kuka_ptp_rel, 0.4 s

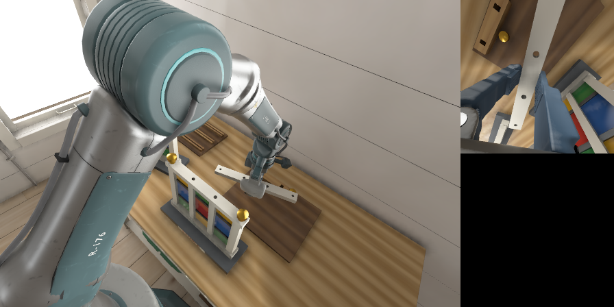R joints 9 32 104 0 43 -113, 567 -86 900, 2 0 -100, -97 -24 -2, 29. Torso joints 144. Base. Camera 141 -202 1500, 60 32 -73, 56 -82 11

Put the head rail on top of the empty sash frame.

PTP_REL {A1 -6.47, A2 -8.20, A3 -0.73, A4 -0.51, A5 8.93, A6 7.84}
GRIP(0.2)
